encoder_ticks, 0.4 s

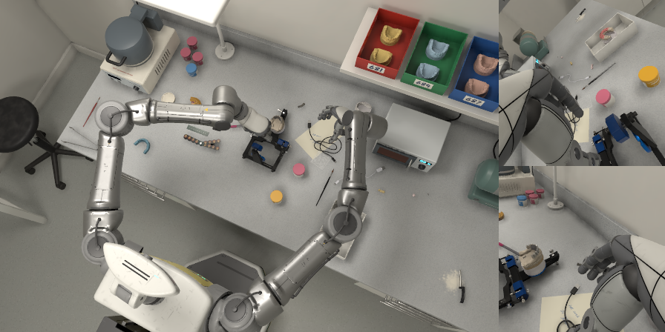R joints 78 43 -64 48 120 -67 -16, 800 -211 170, -32 34 -88, 78 62 -4, 82, tips 11 2 134, 25 100 136, 7 100 135, -11 100 132. L joints 98 44 -88 94 117 -46 -32, 665 -5 214, 10 3 -99, 1 100 4, 35, tips 13 -15 134, 16 -86 136, 7 -47 80, -11 -43 71. Torso joints 750. Base. Camera 211 -364 1599, 23 23 -95, 43 -90 -12
2935,2542,1324,2597,3410,1285,1867,82,11,2,134,25,100,136,7,100,135,-11,100,132,3165,2552,1044,3115,3383,1530,1680,35,13,-15,134,16,-86,136,7,-47,80,-11,-43,71,750,0,0,2048

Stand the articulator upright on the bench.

2935,2543,1324,2600,3409,1286,1868,82,11,2,134,25,100,136,7,100,135,-11,100,132,3154,2559,1053,3130,3397,1524,1679,35,13,-15,134,16,-87,136,7,-47,80,-11,-43,71,750,0,0,2048
